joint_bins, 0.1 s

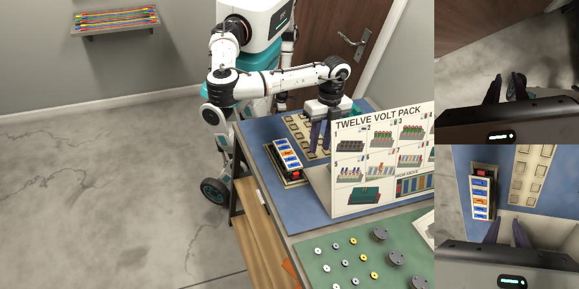R joints 102 63 -93 107 86 -94 -94, 467 -349 975, 14 -13 -98, 68 74 0, 34. L joints -1 37 -75 58 -160 23 -86, 109 331 369, 0 0 -100, 57 -82 0, 30. Torso joints 346. Base. Camera 524 -1048 1672, -36 57 -74, 84 54 0

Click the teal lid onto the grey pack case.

125 113 131 120 134 127 135 76 128 128 128 128 128 128 128 59 128 128 128 128
